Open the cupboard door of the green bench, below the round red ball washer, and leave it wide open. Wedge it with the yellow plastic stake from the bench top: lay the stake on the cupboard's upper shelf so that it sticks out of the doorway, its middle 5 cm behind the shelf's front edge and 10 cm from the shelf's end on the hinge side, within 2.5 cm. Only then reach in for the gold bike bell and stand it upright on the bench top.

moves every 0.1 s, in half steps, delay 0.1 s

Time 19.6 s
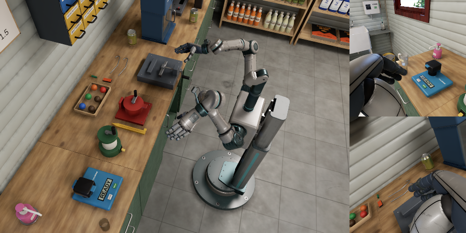C554 R528792574423544453451507587093t515490622i521603619m504605623r487605619l472601598e645805617 L516768429443580519545511588093t515510622i521397619m504395623r487394619l472398598e562800494

hold
Lm500501500
Li498500500m500515501r500508502l500502501
Li496500500m500539494r500536501l501519507
Li495500499m501558477r501558485l504543503
Lm502553465r503562465l509561482
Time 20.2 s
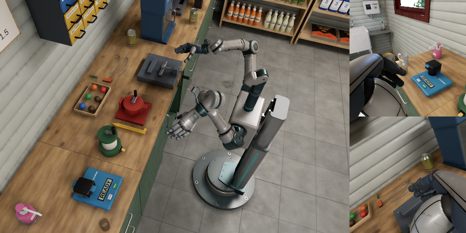C554 R528792574423544453451507587093t515490622i521603619m504605623r487605619l472601598e645805617 L516768429443580519545511588087t515510622i519397619m504420622r487415622l472408603e562800494

Lm502532470r504541461l509550468
Li499500500r503518470l507528470
Lm501503493r501505486l503509482
Ll502502494
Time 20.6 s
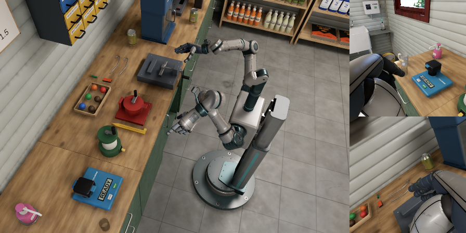C554 R528792574423544453451507587093t515490622i521603619m504605623r487605619l472601598e645805617 L516768429443580519545511588065t515510622i516397619m506463589r491468582l481466575e562800494

R500498500 L500498500r500501497l501501497
R500492500e500492500 L500492500e500492500
R500482500e500482500 L500482500e500482500
R500472500e500472500 L500472500e499472502
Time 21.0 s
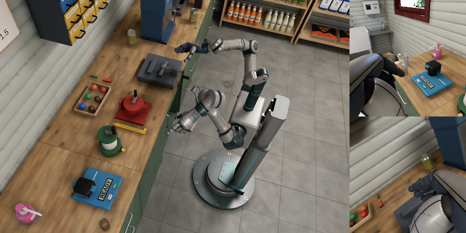C554 R528790574423544453451507587093t515490622i521603619m504605623r487605619l472601598e645804616 L516766429443580519545511588065t515510622i516397619m506463587r491469578l481468571e562800494

R500466500e500464500 L500466500e499464502
R500458500e500458500 L500458500e500458500
R500452500e500456497 L500452500e502454497
R500450500e500456497 L500450500e502454494
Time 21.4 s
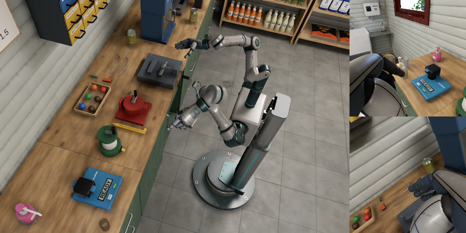C554 R528782574423544453451507587093t515490622i521603619m504605623r487605619l472601598e645797616 L516758429443580519545511588065t515510622i516397619m506463587r491469578l481468571e562792493

R500452500e500456497 L500452500e501456496
R500456500e500458500 L501456498e501458498
R500462500e502462501 L500462500e499462502
R500462500e502462501 L500462500e499462502
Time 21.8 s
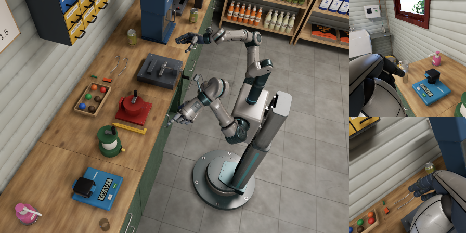C554 R528772574423544453451507587093t515490622i521603619m504605623r487605619l472601598e645787616 L516748429443580519545511588065t515510622i516397619m506463587r491469578l481468571e563782493

R500462500e502462501 L500462500e500462503
R500460500e500460500 L500460500e500460500
R500460500e500460500 L500460500e500460500
R500462500e500460500 L500462500e499460502
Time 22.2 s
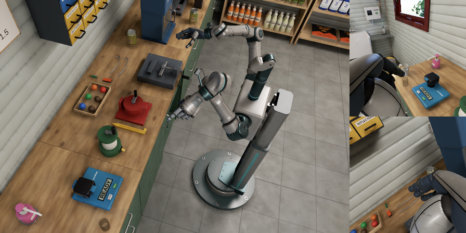C554 R528763574423544453451507587093t515490622i521603619m504605623r487605619l472601598e645779616 L516739429443580519545511588065t515510622i516397619m506463587r491469578l481468571e563774493

R500458500e500460500 L500460500e500458500
R500458500e500460500 L500458500e500460500
R500460500e500460500 L500460500e500460500
R500462500e502460501 L500462500e499462502
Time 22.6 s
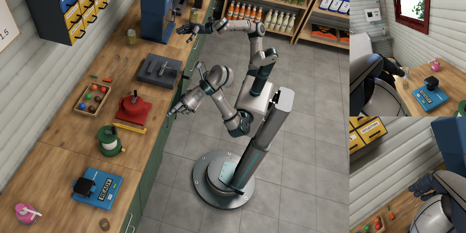C554 R528754574423544453451507587093t515490622i521603619m504605623r487605619l472601598e645770616 L516731429443580519545511588065t515510622i516397619m506463587r491469578l481468571e563765493

R500460500e500460500 L500460500e500460500
R500460500e500460500 L500460500e500460500
R500460500e500460500 L500460500e500460500
R500458500e500460500 L500460500e500458500
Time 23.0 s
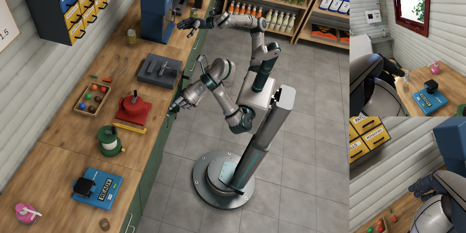C554 R528747574423544453451507587093t515490622i521603619m504605623r487605619l472601598e645761616 L516723429443580519545511588065t515510622i516397619m506463587r491469578l481468571e563756493

R500458500e500460500 L500458500e500458500
R500460500e500460500 L500460500e500460500
R500462500e502460501 L500462500e499462502
R500460500e500460500 L500460500e500460500
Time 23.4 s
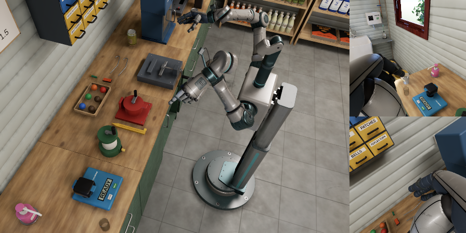C554 R528737574423544453451507587093t515490622i521603619m504605623r487605619l472601598e645752616 L516713429443580519545511588065t515510622i516397619m506463587r491469578l481468571e563748493

R500460500e500460500 L500458500e500458500
R500462500e500460500 L500460500e500460500
R500460500e500460500 L500462500e499460502
R500464500e502462501 L500466500e499462504
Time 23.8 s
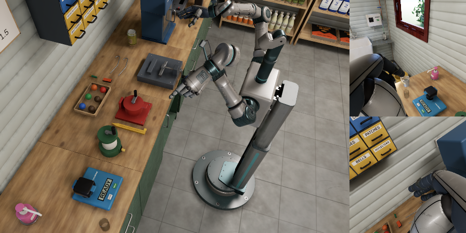C554 R528728574423544453451507587093t515490622i521603619m504605623r487605619l472601598e645744616 L516704429443580519545511588065t515510622i516397619m506463587r491469578l481468571e563739493

R500472500e502464504 L500472500e497468508
R500482500e502476504 L500482500e496478505
R500492500 L500490500
R499498502
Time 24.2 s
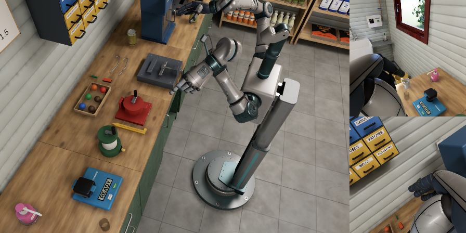C554 R529723574423544453451507587093t515490622i521603619m504605623r487605619l472601598e645736617 L517699429443580519545511589065t515510622i516397619m506463587r491469578l481468571e562732494

hold
hold
R506500499500498500500 L498504499500502500500t500499500i500501500
R530506499500490497500 L495530489504510498500t500488500i499511503
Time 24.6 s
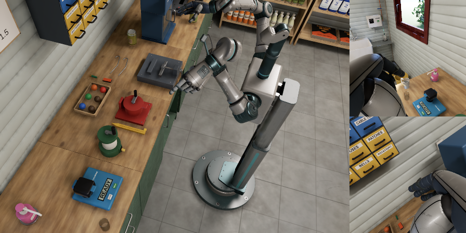C554 R528723574423544453451507587093t515490622i521603619m504605623r487605619l472601598e645736617 L516699429443580519545511588065t515510622i516397619m506463587r491469578l481468571e562732494

R558512502496480495500 L489560477508520499500
R584516504495470494500 L488584469511528498500t500489500i500508502
R598518504496466492500 L487598466511530498500t500489500i500510502
R604520503496466492500 L488604469511530498500t500488500i500510502
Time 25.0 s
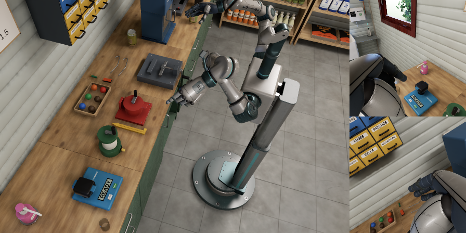C554 R540725574432545443440510579093t515490622i521603619m504605623r487605619l472601598e653745621 L514711425448580530557506582049t515499622i515407621m506463587r491469578l481468571e562732493

R606520503497468493500e550582519 L486610472511530498500t500490500i500508501
R603518501497472493500e545578513 L488610479510530500500t500493500i500512501
R598514501499474494500 L490610483509528501500t500495500i500512500
R588510502500480497500 L494612488509526501500t500496500
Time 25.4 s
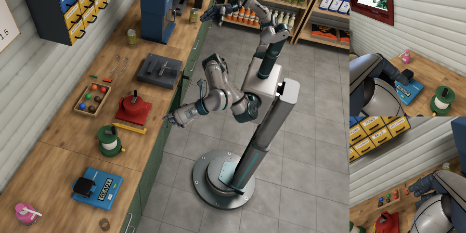C554 R563730574448546428425515564093t515490622i521603619m504605623r487605619l472602598e665762626 L512734420457577548574499567032t515487622i515417623m506463587r491469578l481468571e561731490

R570506502501486498500 L497612493508526503500t500495500
R540504499 L498612499508524503500t500494500e487498473
L498612503506522505500t500500499i500506499m500501499r500500499
L499614509504520505500t501486496i502521496m500502496r500501497l502500497
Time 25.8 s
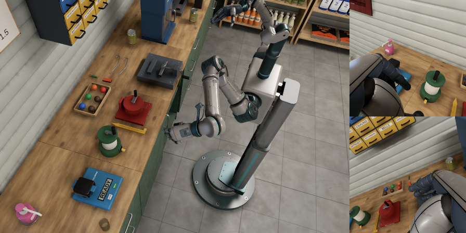C554 R578731574456546423418516556093t515490622i521603619m504605623r487605619l472602598e671771625 L512762419467572562587497549020t515481622i515427623m506463587r491469578l481468571e560729485

L502612514504518505500t500500499i500499500m500501500r500500499l501500500
L508612520504518508500t501483496i502511498m500501499r500500498l501500499
L511610523503516510500t500504502i499487502m500499502r500499501l500499502
L512608528503514510500e477510466
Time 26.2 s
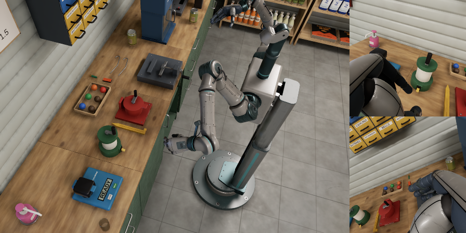C554 R578731574457547423418516555093t515490622i521603619m504605623r487605619l472602598e671771625 L513786423473568568593501536005t516471620i516438622m507465585r491469577l482468569e557729478

L511606533501512508500t499508502r500500501
L513606537500510510500
L516604539502510511500
L521604540502510511500
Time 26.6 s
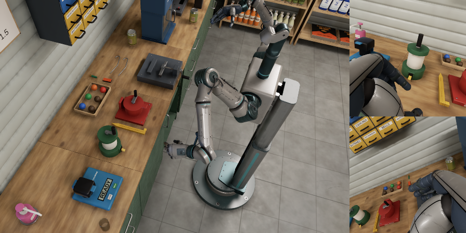C554 R578731574457547423418516555093t515490622i521603619m504605623r487605619l472602598e671771625 L516809431474564572596508528017t515478622i515428623m507464586r491469578l481467571e552732470

R501498498 L521602540499510512500
L524602542499510512500e472540436
L526600543500508510500
L529598545500508510500
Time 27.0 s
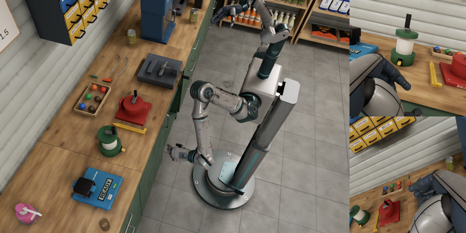C554 R578731574457547423418516555093t515490622i521603619m504605623r487605619l472602598e671771625 L521831440474561574596516521017t515478622i515427623m507464587r491469578l481467571e547738456

L534596549499510512500
L539594548497510510500
L544592549499508509500
L549588552499508509500
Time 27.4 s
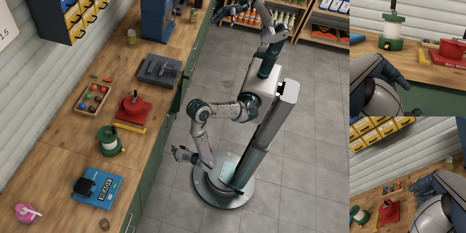C554 R578731574457547423418516555093t515490622i521603619m504605623r487605619l472602598e671771625 L528852451474559576596524514017t515478622i515427623m507464587r491469578l481467571e544751438

L553584556497508508500
L558576557497508508500
L565568557495506506500e525592444
Re500500500 L571562559495504506500e528590454
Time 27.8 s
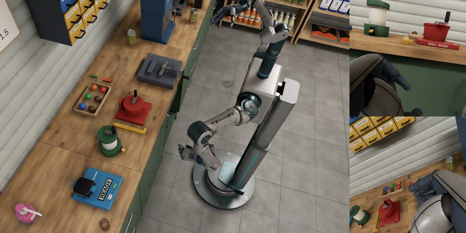C554 R578731574457547423418516555093t515490622i521603619m504605623r487605619l472602598e671771625 L540869463473558577595531509017t515478622i515427623m507464587r491469578l481467571e547771422

L572556564495502506500e529592467
L566550572496494502500e521596491
L556544580497486498500e507600525
L539530583497476493500
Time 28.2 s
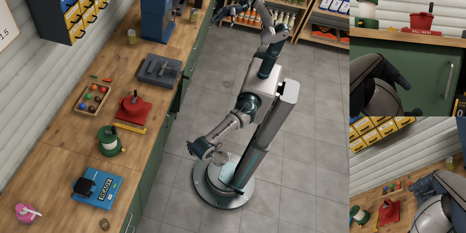C554 R578731574457547423418516555093t515490622i521603619m504605623r487605619l472602598e671771625 L553881478469559574593535512017t515478622i515427623m507464587r491469578l481467571e553791415

L520518578500468490500
L502506568501464488500
L491496557502464487500
L482490549502464487500
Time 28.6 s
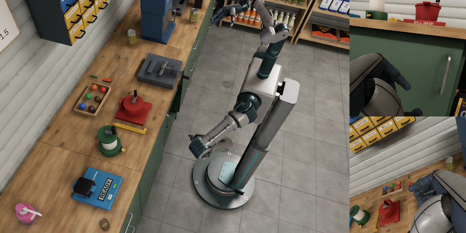C554 R578731574457547423418516555093t515490622i521603619m504605623r487605619l472602598e671771625 L556884492457561567590530531017t515478622i515427623m507464587r491469578l481467571e552808424

L476486544504464488500
L472484542504464488500
L469482539504464488500
L466482537502464487500
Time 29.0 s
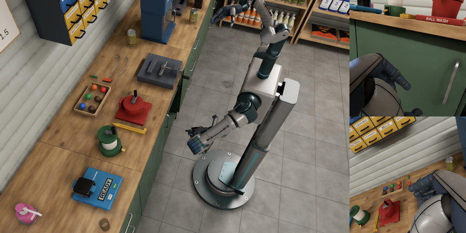C554 R578731574457547423418516555093t515490622i521603619m504605623r487605619l472602598e671771625 L551881501446564555581520555017t515478622i515427623m507464587r491469578l481467571e551814433

L463482537502462487500
L463484537504464488500
L462484539505464486500
L457486538505464486500e491502543
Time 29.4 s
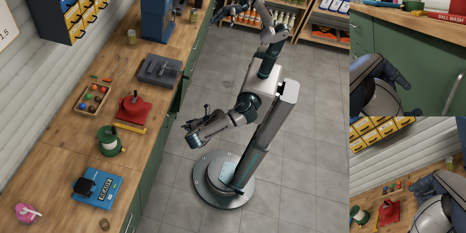C554 R578731574457547423418516555093t515490622i521603619m504605623r487605619l472602598e671771625 L543878509440569541564511576017t515478622i515427623m507464587r491469578l481467571e548816442

L454490540504464488500e496506544
L448498541504464488500e501512543
L440506543504464488500e508520543
L435520539503472490500e520534534
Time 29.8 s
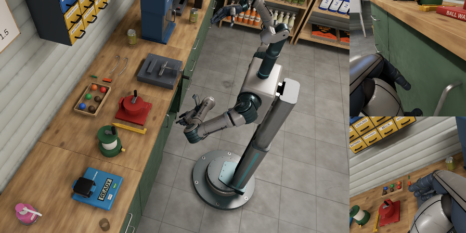C554 R578731574457547423418516555093t515490622i521603619m504605623r487605619l472602598e671771625 L533876517438574526542503591017t515478622i515427623m507464587r491469578l481467571e547817452

L435534532502482494500
L446534520
L459530512
L469524509
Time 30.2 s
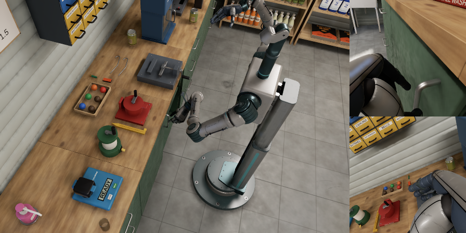C554 R578731574457547423418516555093t515490622i521603619m504605623r487605619l472602598e671771625 L519882523438577517527500596017t515478622i515427623m507464587r491469578l481467571e551824458

L475520507
L484512505
L493504503500500500500
hold
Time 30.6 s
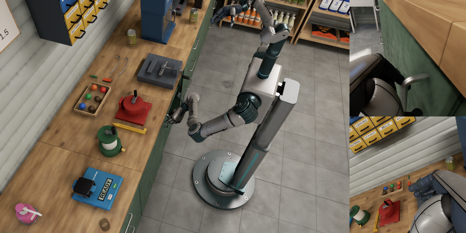C554 R578731574457547423418516555093t515490622i521603619m504605623r487605619l472602598e671771625 L513887525438577518528500596017t515478622i515427623m507464587r491469578l481467571e554827460

hold
Lt500495500i500505500
hold
Li500506500
Lt500496500i500506499
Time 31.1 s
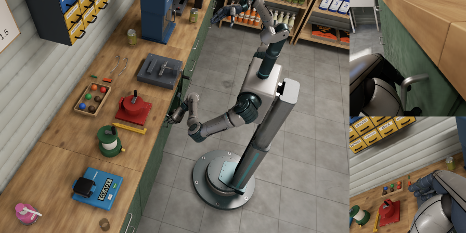C554 R578731574457547423418516555093t515490622i521603619m504605623r487605619l472602598e671771625 L513887525438577517527500596012t515475622i515431623m507464587r491469578l481467571e554827460

Li500506499
Lt500497500
Lt500497500i500500501
Lt500496500
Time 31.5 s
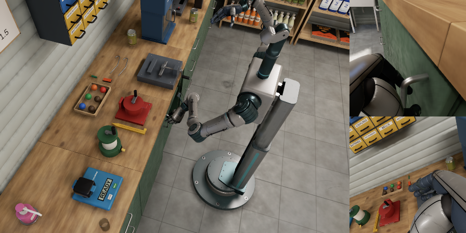C554 R578731574457547423418516555093t515490622i521603619m504605623r487605619l472602598e671771625 L513887525438577517528500596005t515471622i516437622m507464587r491469578l481467571e554827460

Lt500496500i500499500
Lt500496500i500503499
Lt500496500
Lt500496500i500499500
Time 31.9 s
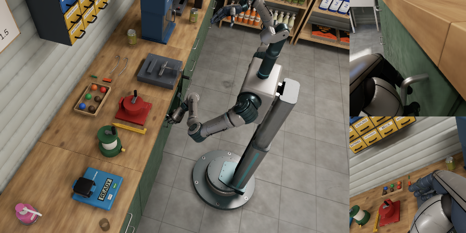C554 R578731574457547423418516555093t515490622i521603619m504605623r487605619l472602598e671771625 L513887525438577517528500596001t515467622i516437622m507464587r491469578l481467571e554827460

Lt500496500i500496501
Li499496501
Lt500497500
Lt500496500i500502500
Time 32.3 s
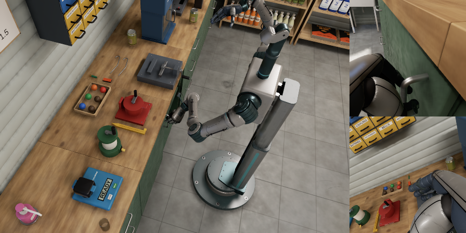C554 R578731574457547423418516555093t515490622i521603619m504605623r487605619l472602598e671771625 L513887525438577517528500596000t515462622i516435623m507464587r491469578l481467571e554827460

Li501504499
Lt500496500i501505499
Lt499496500i500502500
Lt499496500i499497501
